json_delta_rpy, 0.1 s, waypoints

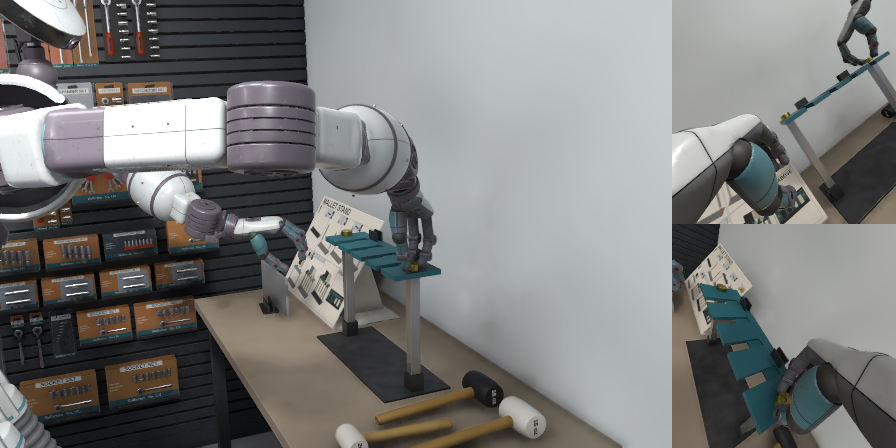R 766 -181 293, -2 0 -100, 82 57 -2, 17, tips 22 39 153, 30 77 154, 6 76 154. L 644 257 202, 54 -15 -83, -80 21 -56, 34, tips 21 -31 153, 29 -85 154, 6 -85 154. Base. Camera 114 -1455 693, 35 91 -22, 93 -37 -4

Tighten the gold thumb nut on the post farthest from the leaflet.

{"right": {"position": {"x": 0.1, "y": 0.0, "z": 0.6}, "rotation": {"roll": -0.2, "pitch": -0.2, "yaw": -10.0}, "grip": 0.02, "thumb": {"thumb_x": 2.2, "thumb_y": 12.7, "thumb_z": -3.1}, "index": {"index_x": -0.5, "index_y": -8.8, "index_z": -2.7}, "middle": {"middle_x": 0.7, "middle_y": -2.7, "middle_z": -0.6}}, "left": {"position": {"x": 0.7, "y": 0.5, "z": 1.0}, "rotation": {"roll": 0.2, "pitch": 0.4, "yaw": 0.4}, "thumb": {"thumb_x": 0.1, "thumb_y": 0.0, "thumb_z": -0.3}}, "base": {"forward": 0.0, "left": -0.1, "turn_left": 0.0}}
